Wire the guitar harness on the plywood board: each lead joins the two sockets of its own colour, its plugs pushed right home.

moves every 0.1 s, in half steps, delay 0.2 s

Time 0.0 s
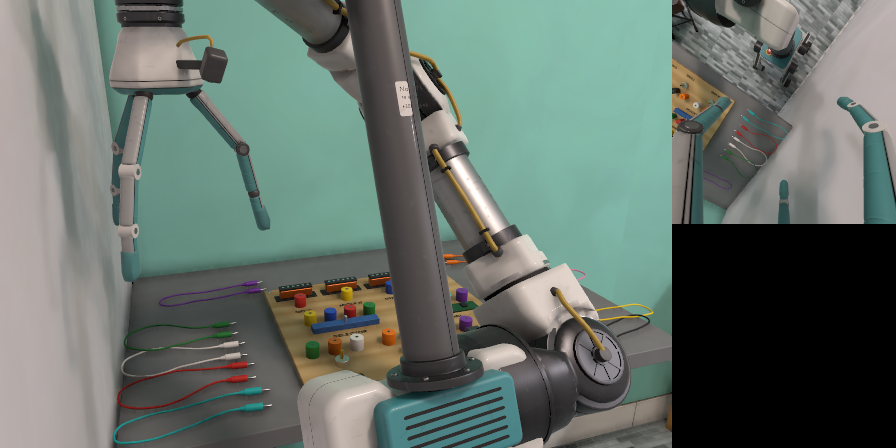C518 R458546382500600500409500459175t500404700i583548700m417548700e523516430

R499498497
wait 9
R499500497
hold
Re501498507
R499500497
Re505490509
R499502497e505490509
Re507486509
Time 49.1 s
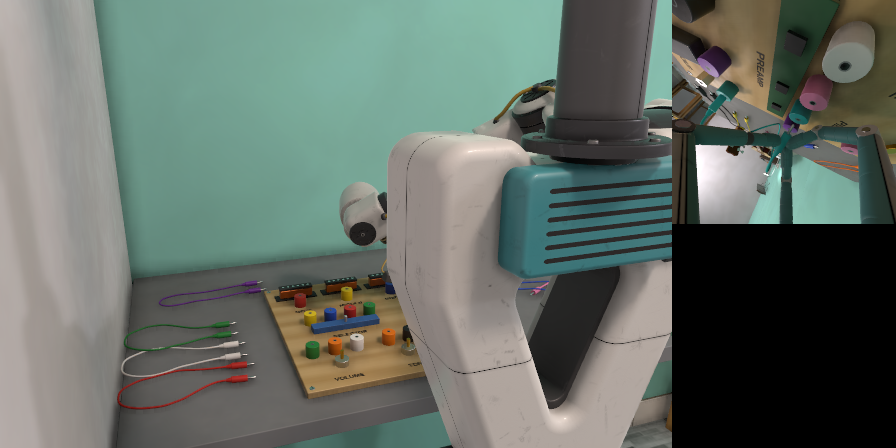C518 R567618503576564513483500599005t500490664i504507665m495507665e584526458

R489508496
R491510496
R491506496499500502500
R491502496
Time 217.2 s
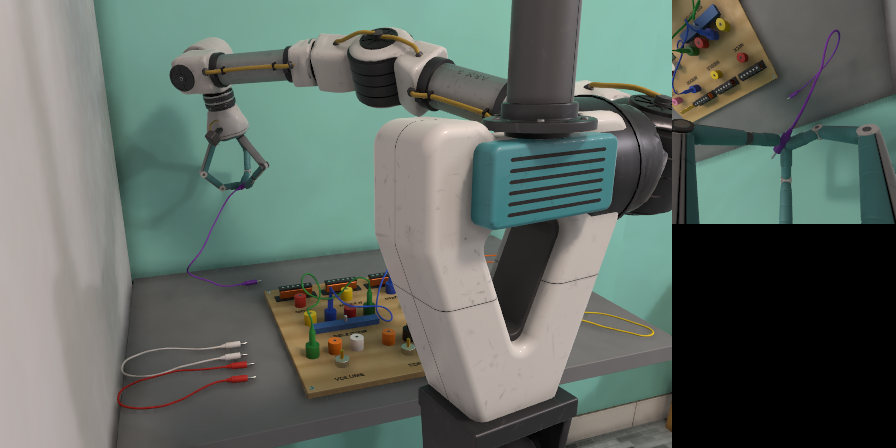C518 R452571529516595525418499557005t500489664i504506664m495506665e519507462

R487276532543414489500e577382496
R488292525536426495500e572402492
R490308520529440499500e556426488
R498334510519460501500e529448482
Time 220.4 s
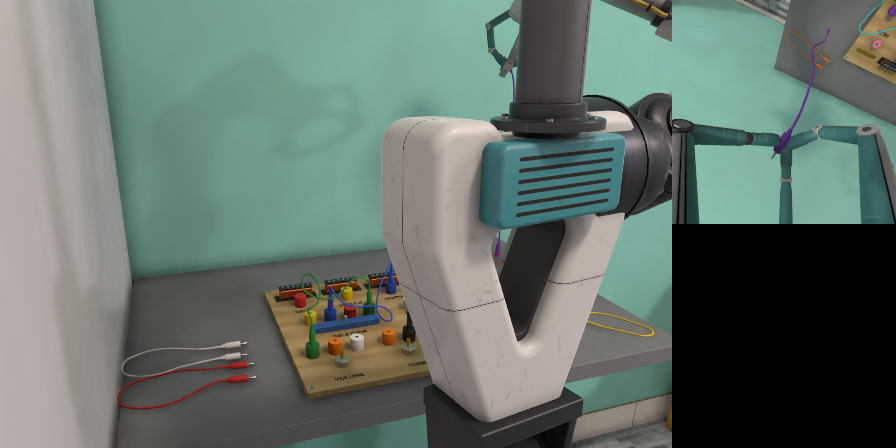C518 R590518550488578561402501481005t500489664i504506664m495506665e656504451

R478584463467444487500
R477572461464438481500
R477566461466436478500
R477562461468436477500
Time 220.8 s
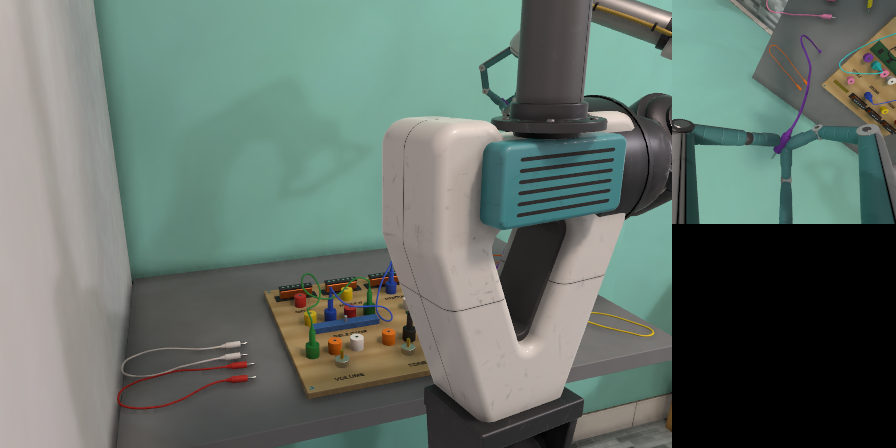C518 R587537544479588543411501454005t500489664i504506664m495506665e659510450

R478560459470436473500e464468531
R478558459471436469500
R478556459475434466500
R478556459480434464500
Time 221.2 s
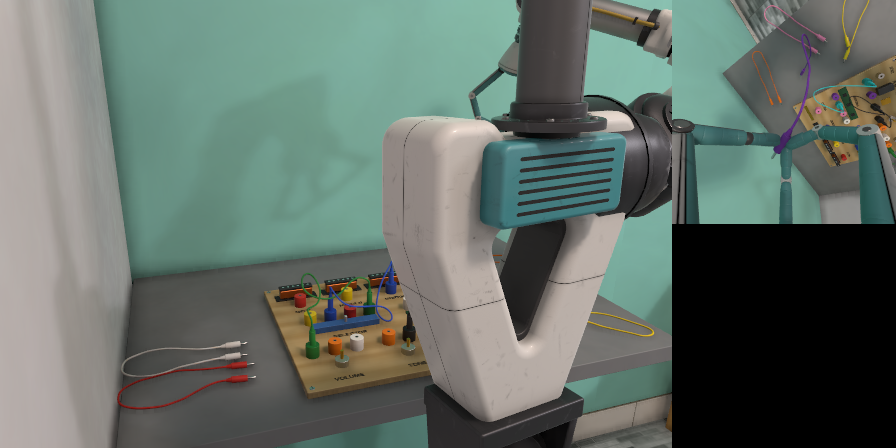C518 R584549537481597517434501425005t500489664i504506664m495506665e654506455

R478556459483434463500
R478554459488436461500
R478554459490436459500e455484531
R479554461495436459500e459486527
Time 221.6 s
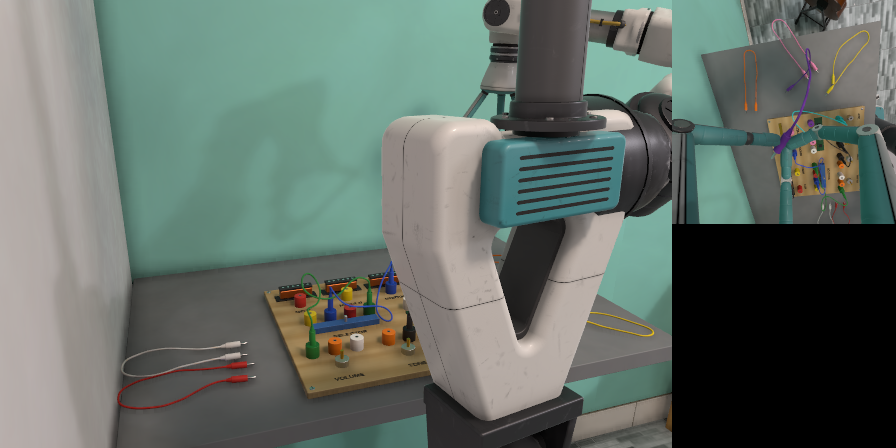C518 R581559529498600501468500405005t500489664i504506664m495506665e646501461

R480554459497436460500e462492526
R479556461503436460500e465494523
R479556461506436459500
R478558459509434461500
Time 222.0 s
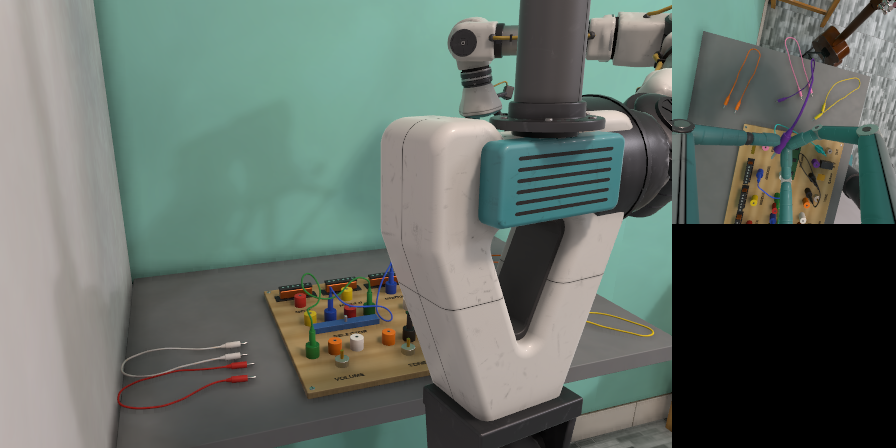C518 R580569523522598501505500400005t500489664i504506664m495506665e638498466

R478560459513436462500
R477562461518436466500
R479566461520436467500
R479570461523438468500e481524520
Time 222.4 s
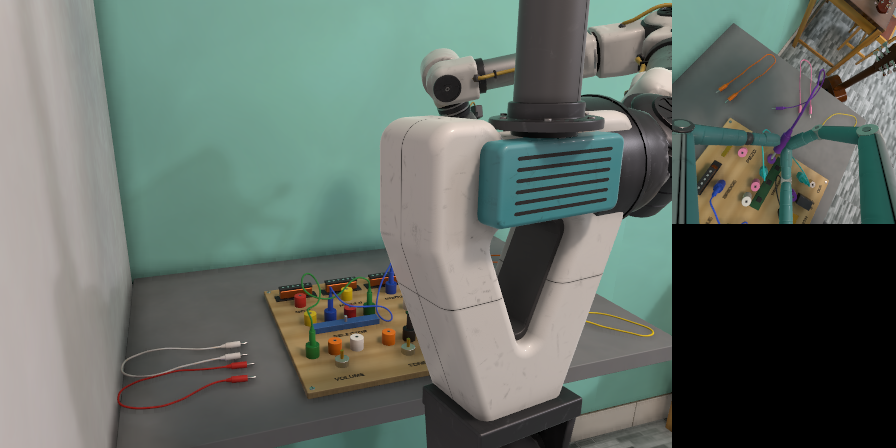C518 R578577518539591516538500408005t500489664i504506664m495506665e633498470

R481578462525440471500e481548525
R481594467524448477500e486574529
R483610472519456484500
R490620483512472492500e495620522
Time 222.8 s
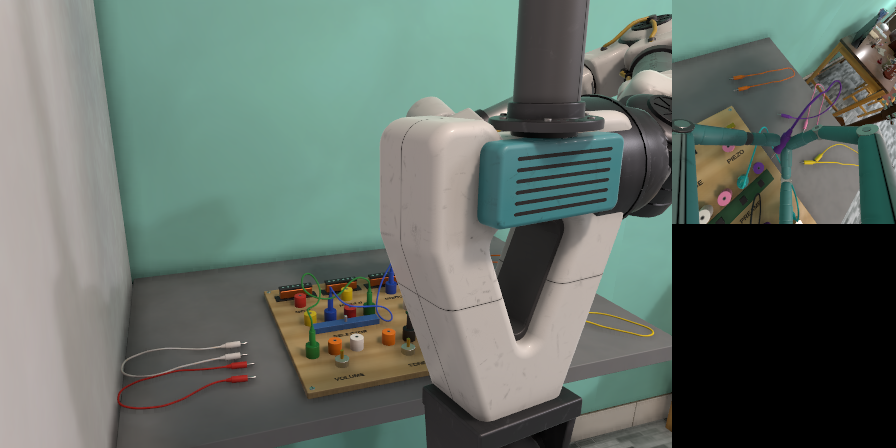C518 R574591514545577546572500430005t500489664i504506664m495506665e628502474

R494620489e500616515
R500598496e501600507
R501568498502498501500e506568500
R499534497e508540497
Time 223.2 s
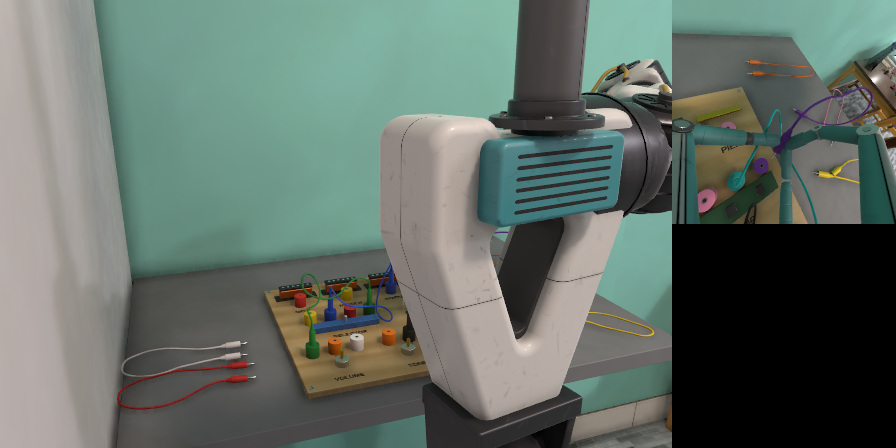C518 R572610512541571557582499442005t500489664i504506664m495506665e625519479

Re509522495
hold
hold
hold
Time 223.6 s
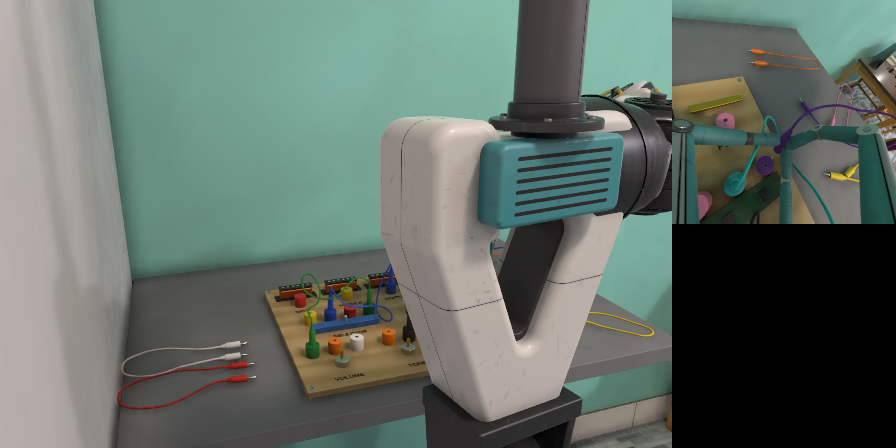C518 R573617512540571558582500443005t500489664i504506664m495506665e626528480

hold
hold
hold
hold
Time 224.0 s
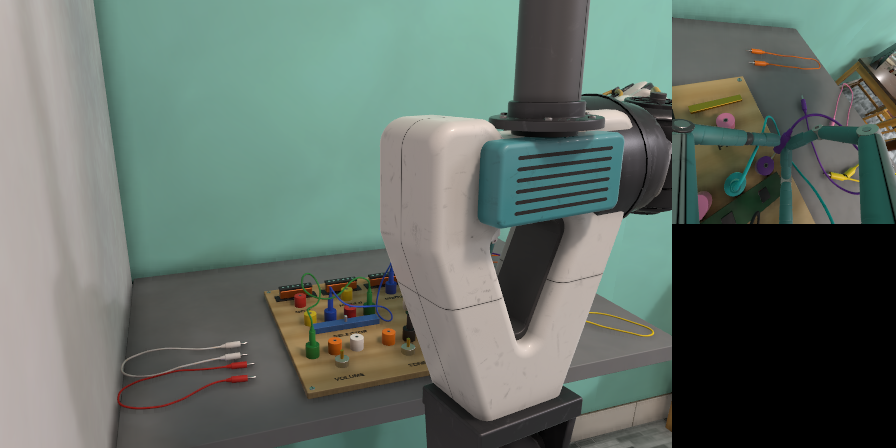C518 R573617512540571558582500443005t500489664i504506664m495506665e626528479

hold
hold
hold
hold
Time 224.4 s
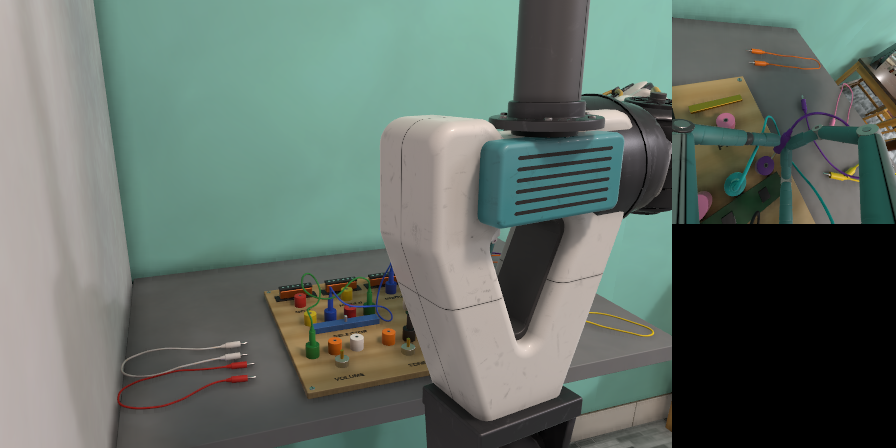C518 R573617512540571558582500443005t500489664i504506664m495506665e626528479

hold
hold
hold
hold
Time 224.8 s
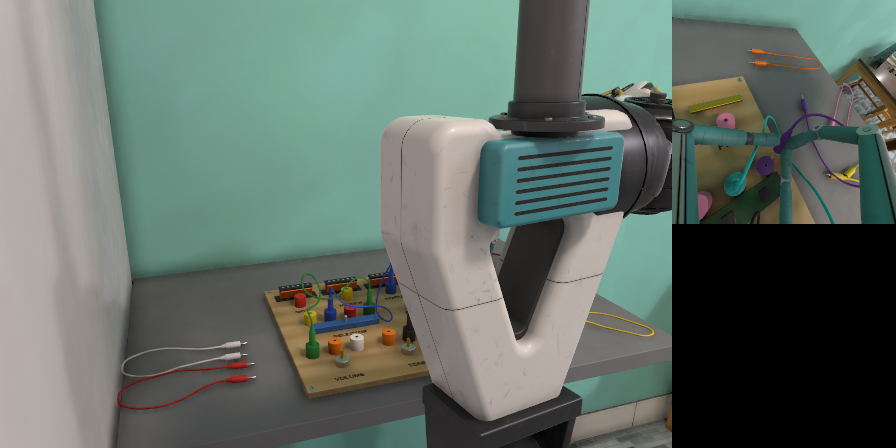C518 R573617512540571558582500443005t500489664i504506664m495506665e626528479

hold
hold
hold
hold
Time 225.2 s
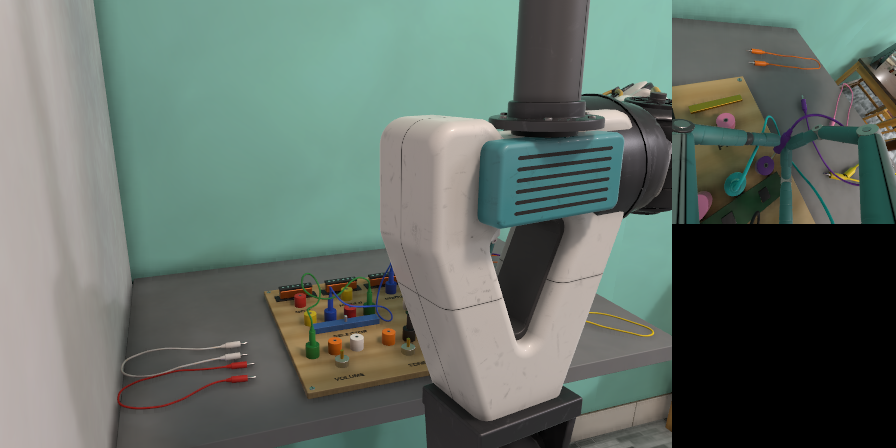C518 R573617512540571558582500443005t500489664i504506664m495506665e626528479

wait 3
R497504497
R493512495
R492516493
R492512493
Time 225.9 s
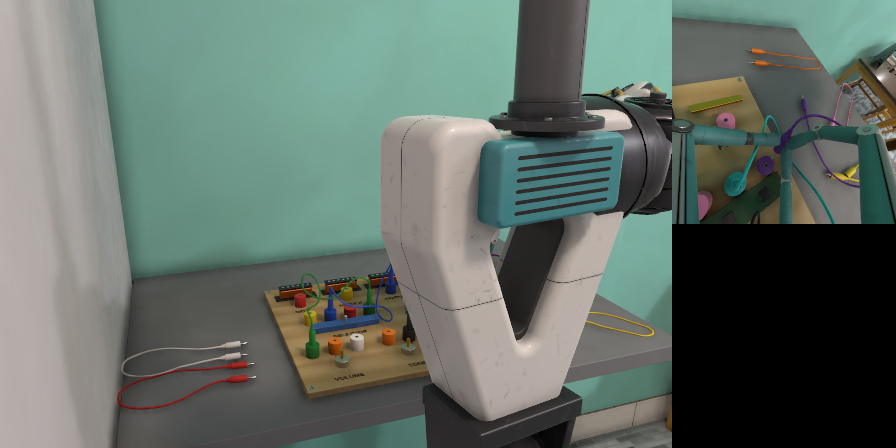C518 R573617512540571558582500443005t500489664i504506664m495506665e626528479

R495508491
R495506491
R495506491
R495506491
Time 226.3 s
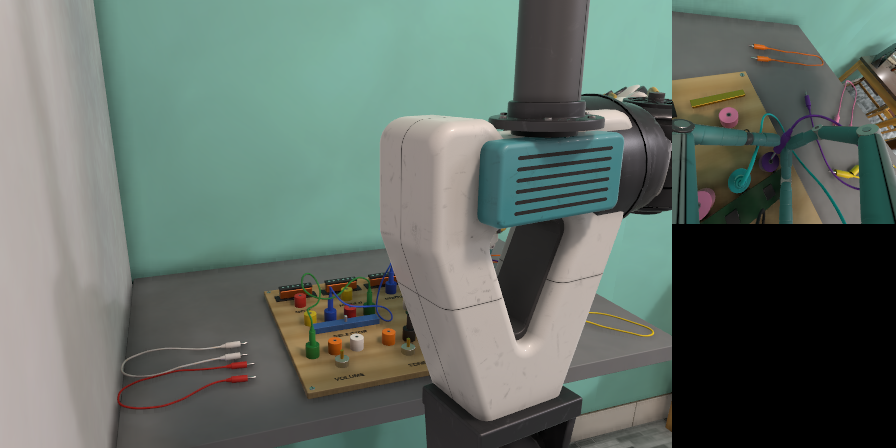C518 R571620511540571558582500443005t500489664i504506664m495506665e624530480

R495502491
R494498489
R492496488497500501500
R492496488
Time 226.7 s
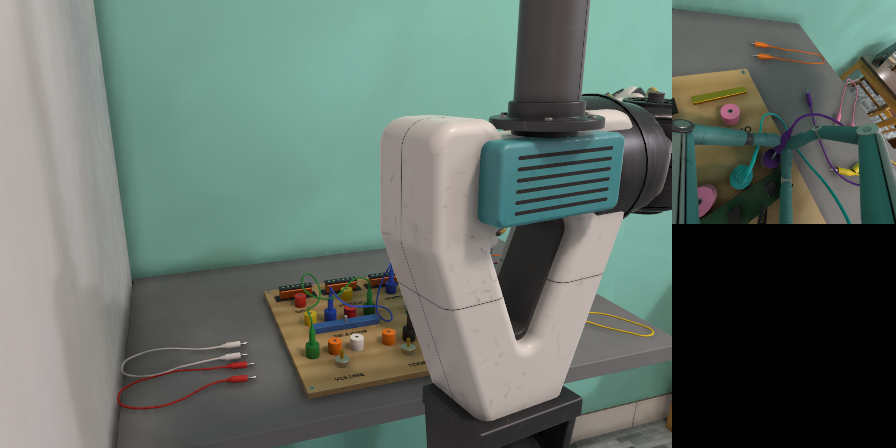C518 R571621510540571558582500443005t500489664i505506664m496506665e623531481

R492494488497500503500
R491494485497500503500
R489494485495500502500t500515493i487489491m513489490
R490496483495500502500
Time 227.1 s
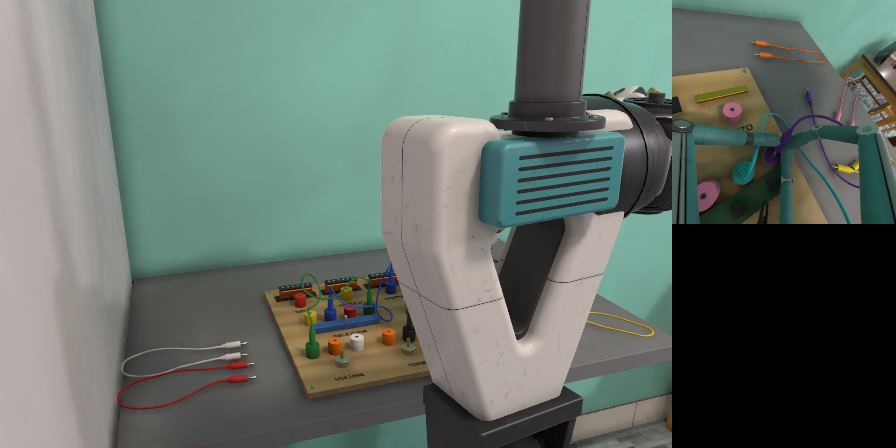C518 R570620509539572557582500443005t500489664i505506665m496506665e623530481

R488496482495500502500
R490498483494500504500
R491498485t500515492i485488488m512487488
R492500488497500503500
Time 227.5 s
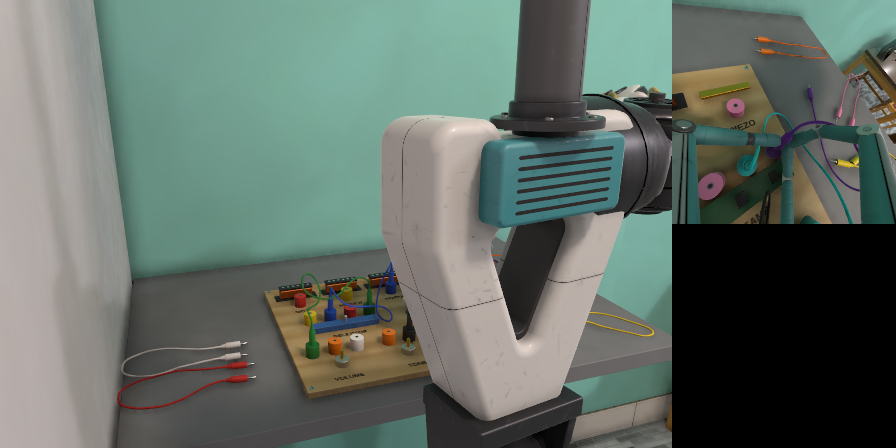C518 R569620507538574555582500443005t500490664i506507666m497507667e623530481

R491502490
R493502491497498501500
R494504493
R496506494
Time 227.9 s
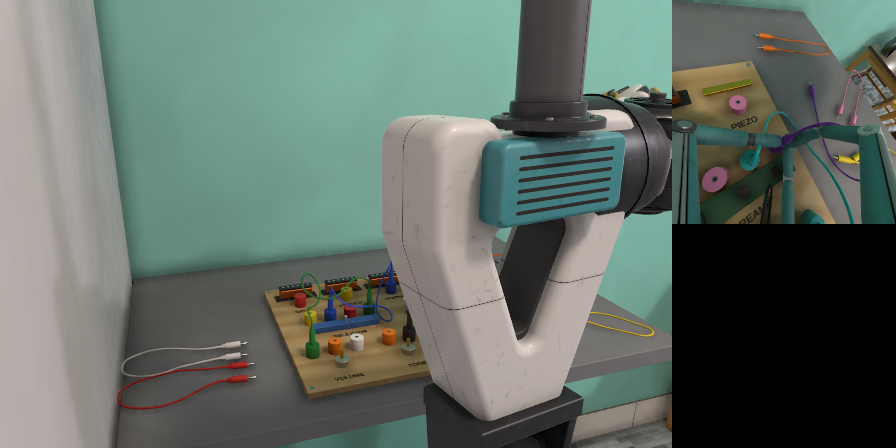C518 R568620506537576553582500442005t500491664i506507666m498508667e624529480

R497508497500500500500
R499510497
R498510499
hold
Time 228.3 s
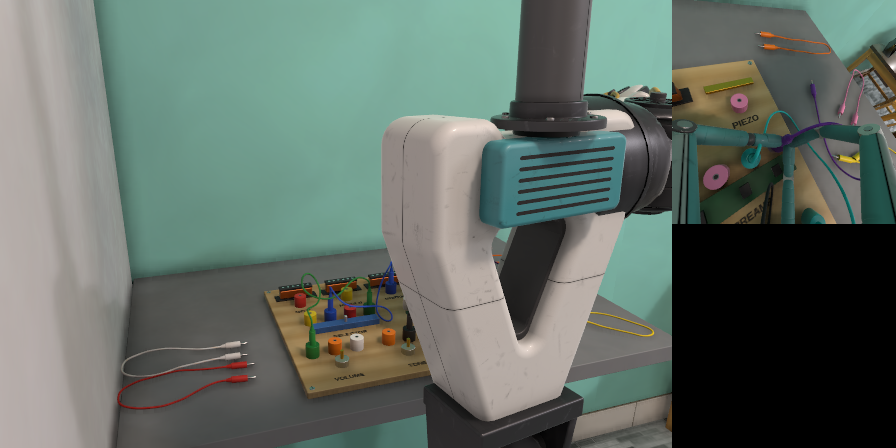C518 R568621506537577553582500443005t500491664i507507666m498508667e624530480

R498504499
hold
hold
hold
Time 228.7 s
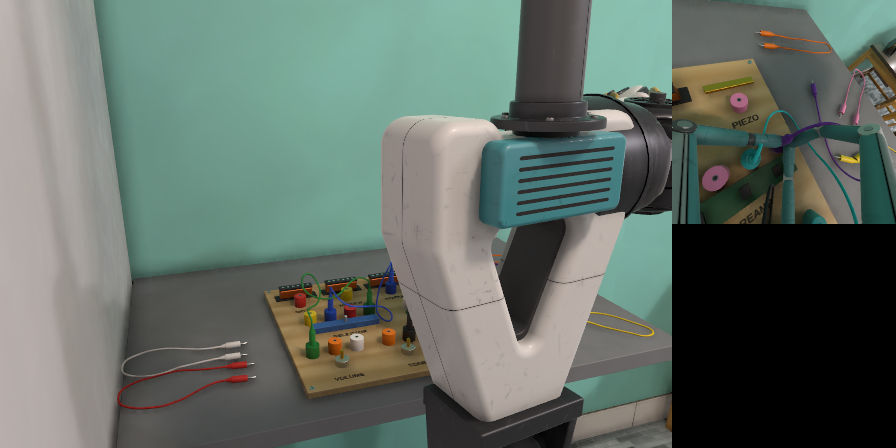C518 R568621506537576553582500443006t500491664i507508666m498508666e624530480

R499498497
hold
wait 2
R499498497
hold
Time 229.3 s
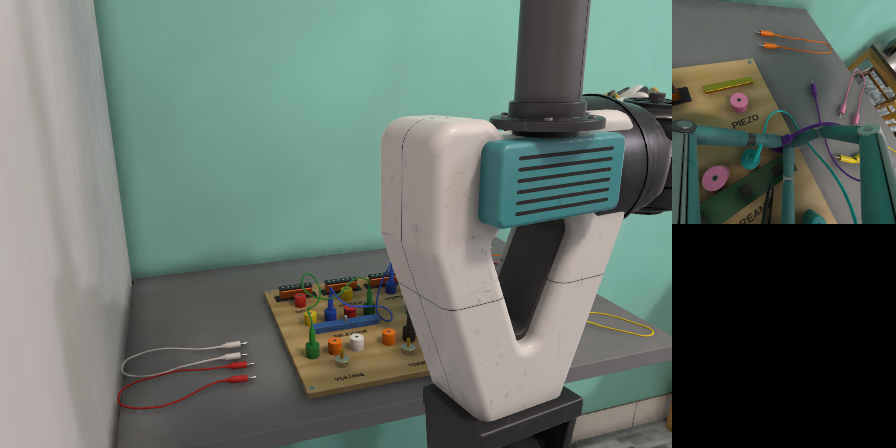C518 R568621506537577553582500443005t500491664i507507666m498508666e624530480

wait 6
R498500499497500501500t500514493m512488488
R498504499494500504500t500510496i488490492m508490492
R498504499491500505500t500502500i497495497m499496497
R500502500486500507500t500496503i505499500m491500500
R500498500477500514500t500495503i506500501m490501501
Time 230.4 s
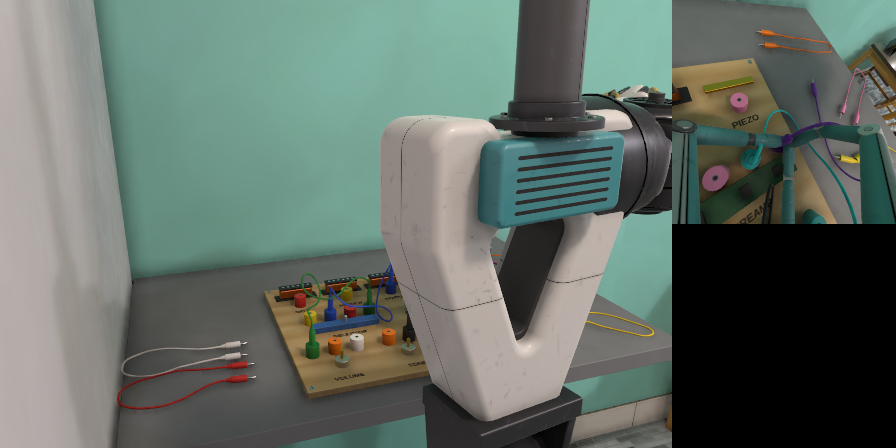C518 R568621506536577552582500443006t500491664i507508666m498508666e625530480

R499492502468500521500t500495503i506500502m490500502
R499486502464502526500t500497502i504500502m495499501
R498484499461500527500t500499501i501500501m498499501
R498482499461500527500t500501500m501499500
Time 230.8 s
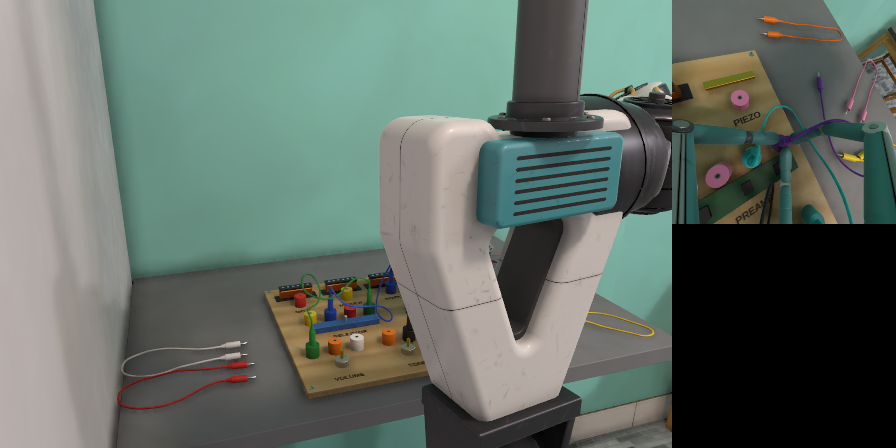C518 R567622506530585542582499443016t500486667i512507667m489509667e631528477

R499482497461500527500t500501499m501500500
R499480497462500526500
R499480497464500526500
R496482499469500522500
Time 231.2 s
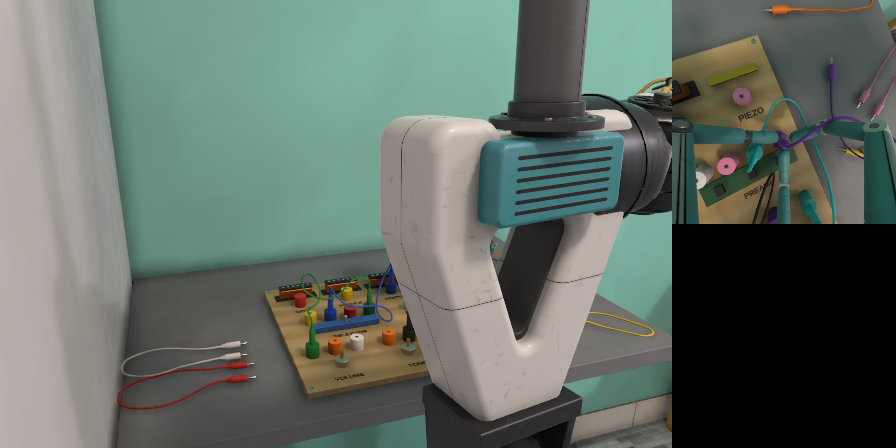C518 R566621505516596522582499443017t500485668i513507668m487507668e641525470

R497486497475500518500
R497490497
hold
R499496497
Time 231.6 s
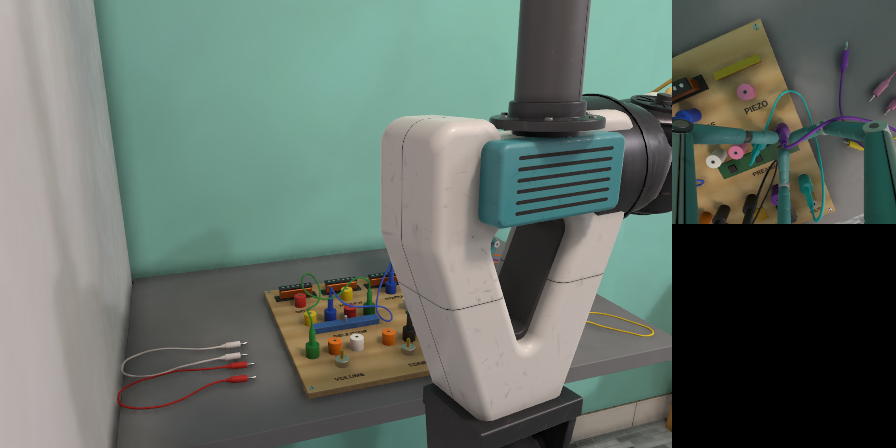C518 R565618503502600503582500443017t500485667i513507668m487507668e646524466

hold
hold
R499494497t500505500i495497500m505497500
R499492497
Rt500505500i495497500
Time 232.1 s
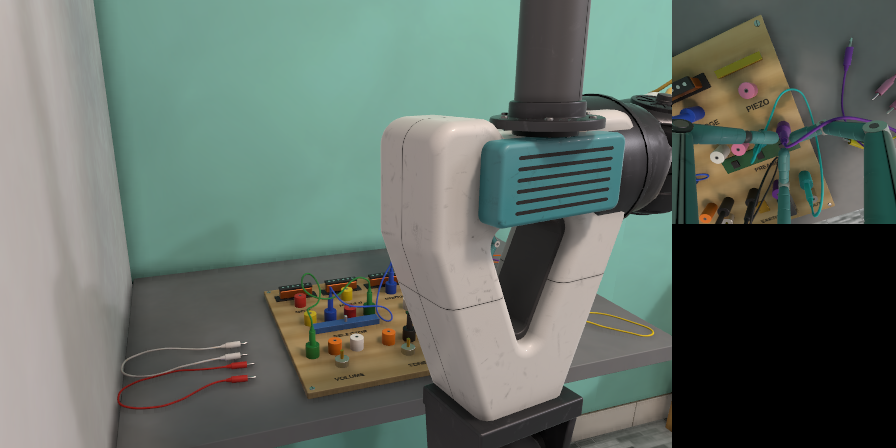C518 R565618503500600500582500443017t500485667i513507668m487507668e646524466

R500496496t500505500i495497500m505497500
R500500496t500505500i495497500
R499502497t500499500i500500499m501500500
R499504497t500505497i493496496m506497496
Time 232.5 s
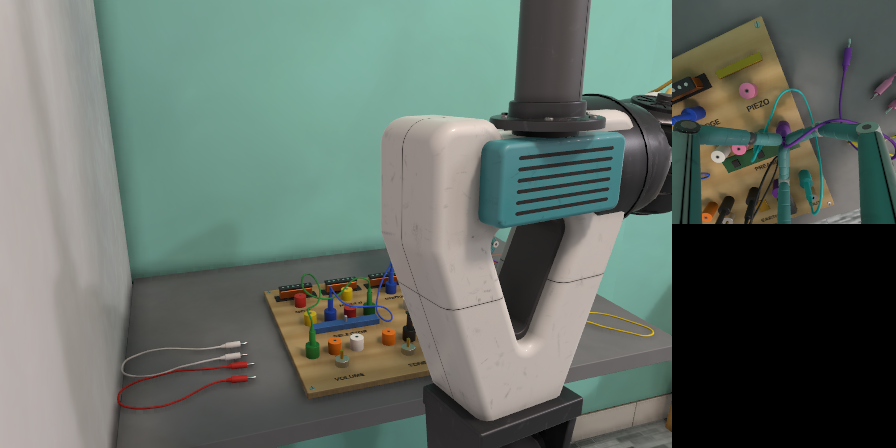C518 R565617503500600500582500443005t500491668i508504668m493504668e646523466

Rt500506496i492495495m507496496
Rt500507496m507496496
Rt500507496i491495495m508495496
Rt500508496i490494495m509495495
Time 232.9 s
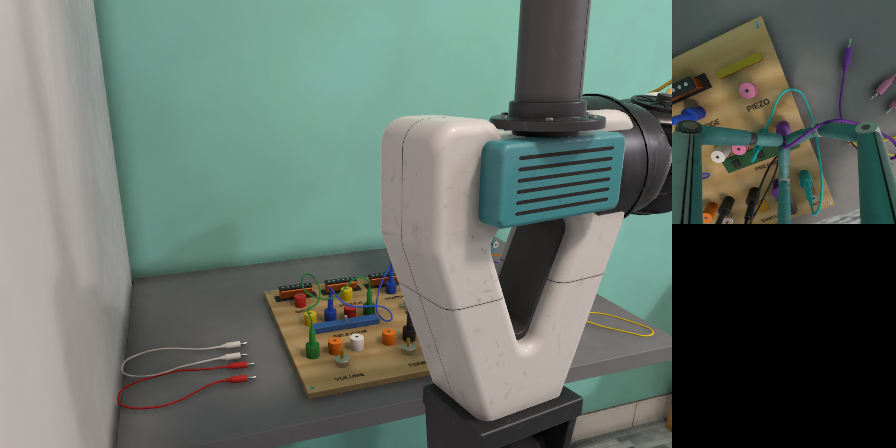C518 R565617503500600500582500443003t500492667i507504668m494504667e646524466

Rt500508495i489494494
R499504497t500509495m510494494
R497508497i488493493m511493493
R497512497t500510494i487492492m512493493
R497516497
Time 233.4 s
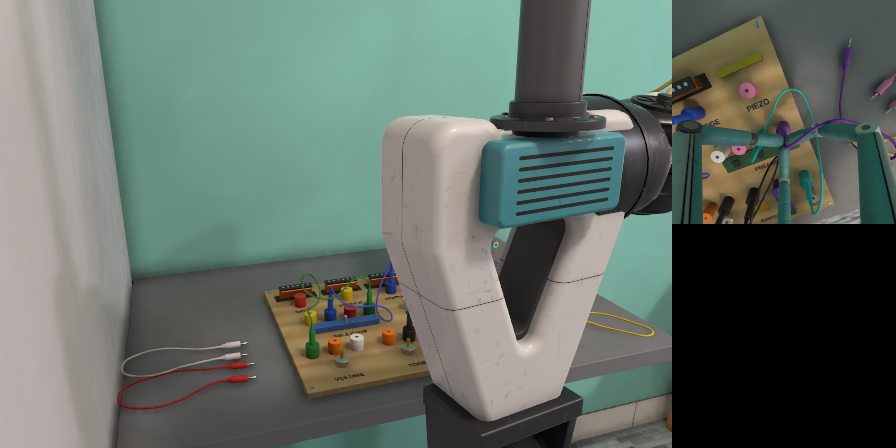C518 R565617503500600500582500443003t500493667i507504667m494504667e646524466

R497520497t500511493i486491492m513492492
R497524497
R499526497t500512493i484491492m514491492
R500528496i484490492m515491492
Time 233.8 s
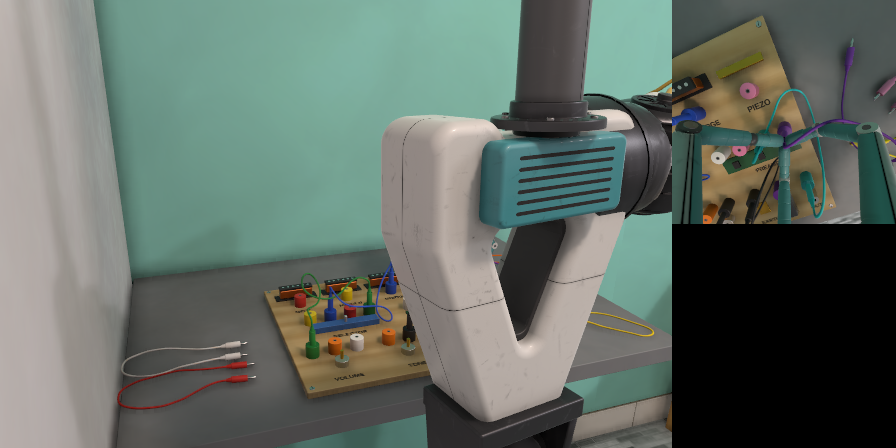C518 R565618503500600501582500443003t500493666i508505666m494504666e646524466

R501528496t500513493i483489492m516490492
hold
Rt500513492i482488491m517489491
Rt500514492i481488490m518489490
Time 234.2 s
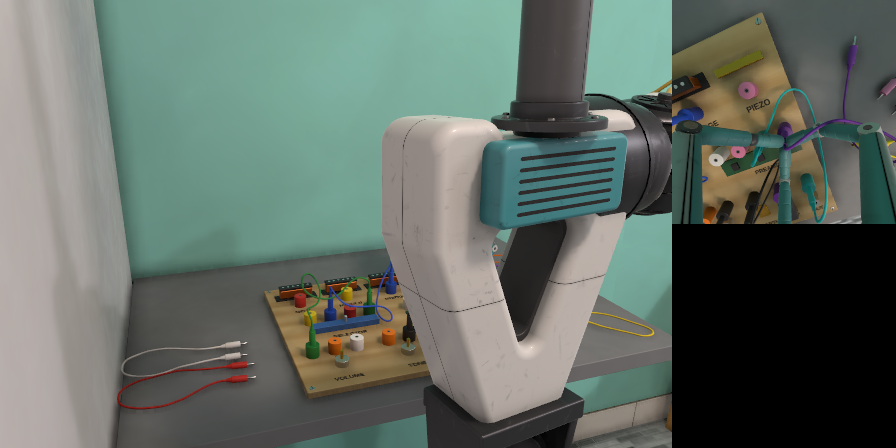C518 R565619503500600501582500443003t500494666i508506665m494505665e645524467

hold
Rt500515491i480487489m519488489
R499518497
R499510497t500509494i486491493m513491493
R499504497t500497499i499498499m500499499e500494500
R499498497t500489502i508503502m491504502
R499492497t500488503i509505503m489506503
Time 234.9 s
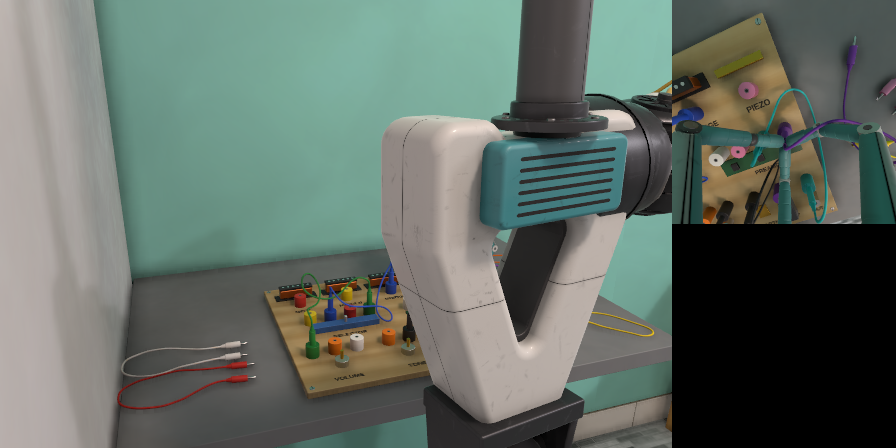C518 R565619503500600501582500443003t500493666i508505665m494505665e646524466

R499480497t500490503i511506504m488506504
R500468496t500497500i504502501m496502501
R499446497
R499428497i499499500
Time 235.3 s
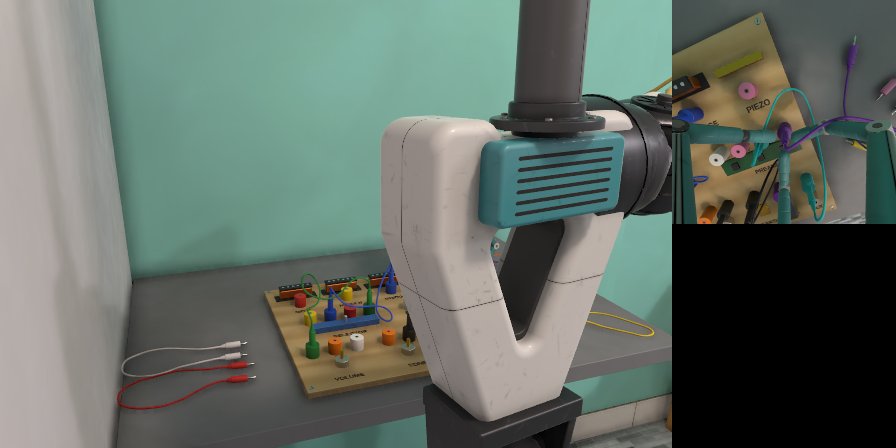C518 R565619503500600500582500443022t500482668i515509667m485509667e645523466

R499416497m501499500
R500422496
R499438497
R499458497
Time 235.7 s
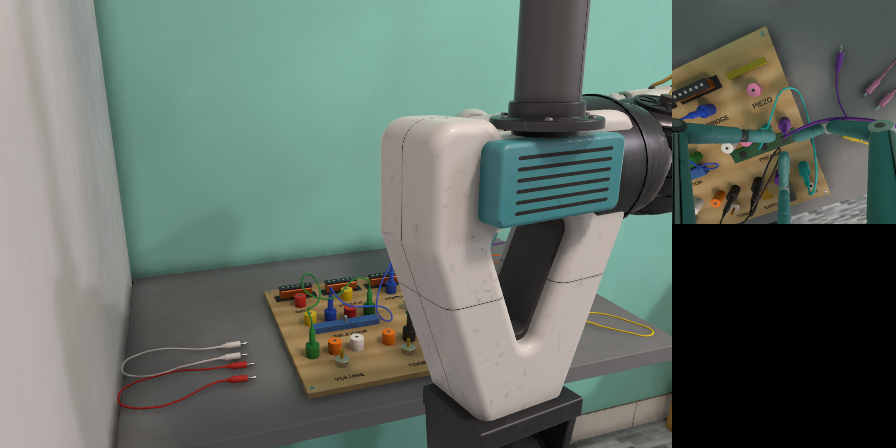C518 R565609503500600500582500443026t500481667i517509668m483510668e647521465

hold
hold
hold
hold
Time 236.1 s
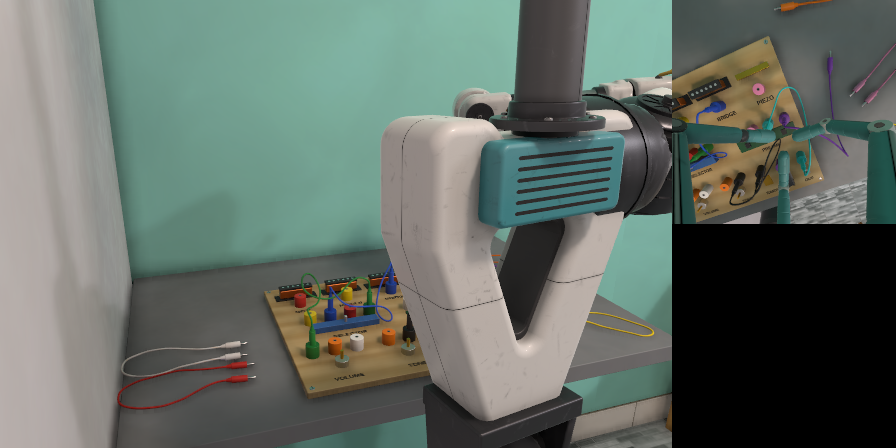C518 R565601503500600500582500443025t500481667i516509668m484509668e647519464

hold
hold
B497497500
B488489500
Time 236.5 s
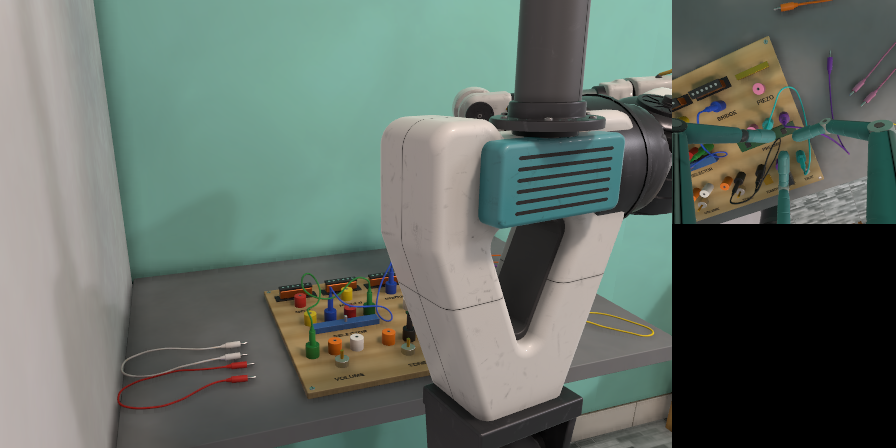C518 R565600503500600500582500443025t500481667i516509668m484509668e647519465

R501496496 B476478500
B466469499
B462465499
B464467499
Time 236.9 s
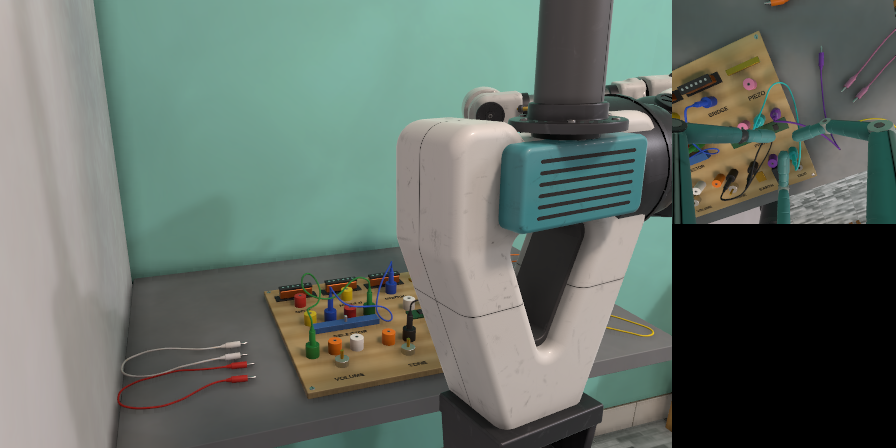C518 R569600500501600500582499443025t500481667i516509668m484509668e653519462

B472475500
B485488500
hold
R481494494
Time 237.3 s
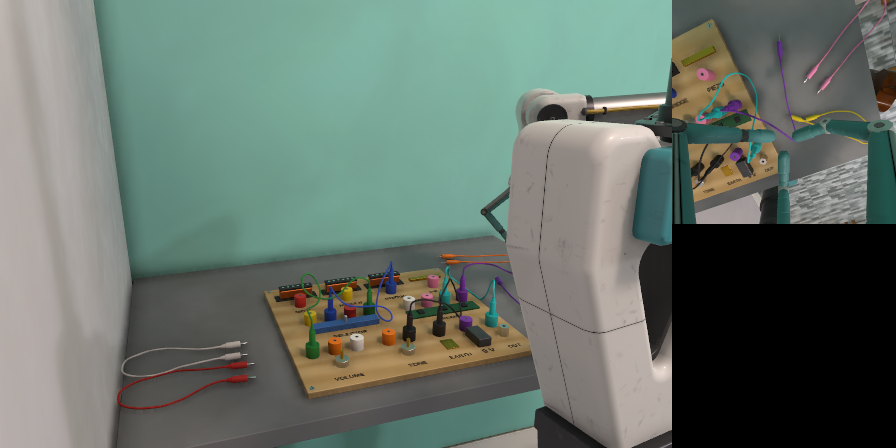C518 R593600493499600500582500443025t500481667i516509668m484509668e673519454

hold
hold
hold
hold
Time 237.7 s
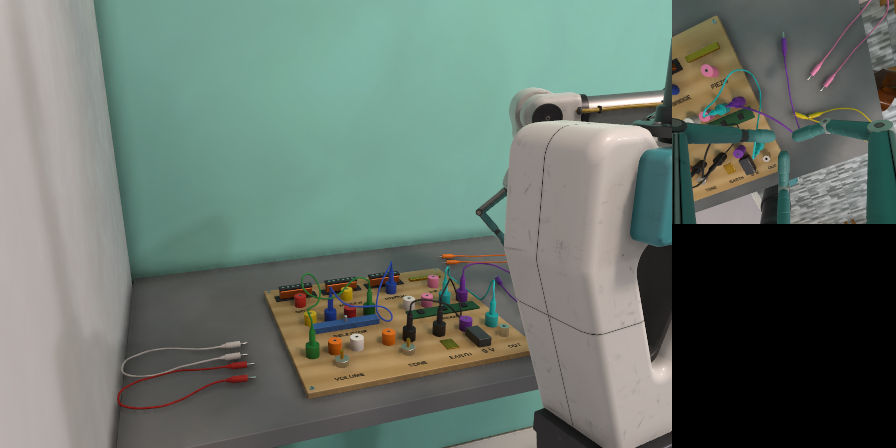C518 R589600492501600500582500443025t500481667i516509668m484509668e671518454

hold
hold
hold
hold
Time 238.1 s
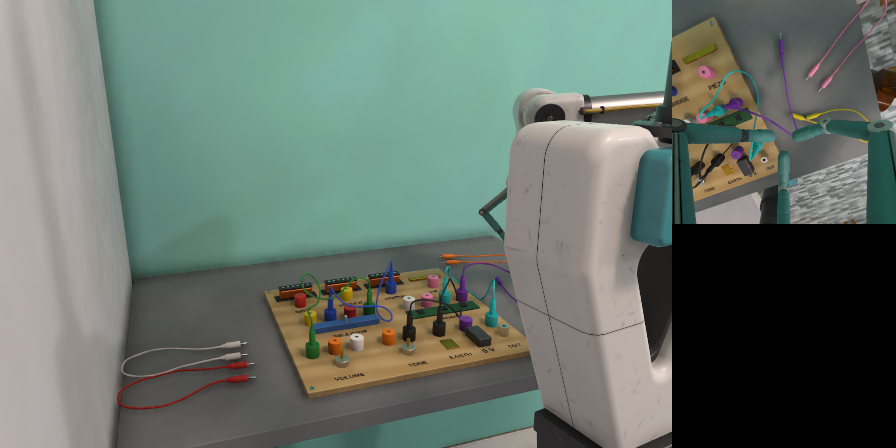C518 R591600493500600500582500443025t500481667i516509668m484509668e673519454

R499498502500508500500
R499498508500520500500
R501498520500542500500
R500498528502560501500
